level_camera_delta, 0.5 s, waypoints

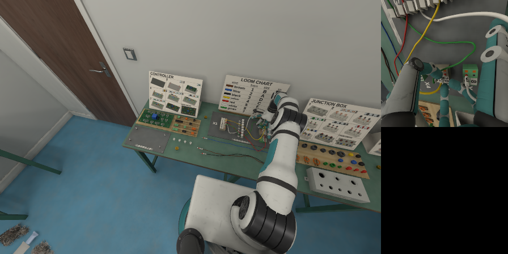R 536 859 561, -6 96 -27, 97 12 20, 19, tips 0 -20 132, 111 -36 131, 10 14 132, -10 14 133, -112 -37 130. Base. Camera 1760, 0 83 55, 100 0 0

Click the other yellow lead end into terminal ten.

R500477500500500500499t500502500i502500498m500500500r500500500l499500500 B500500500
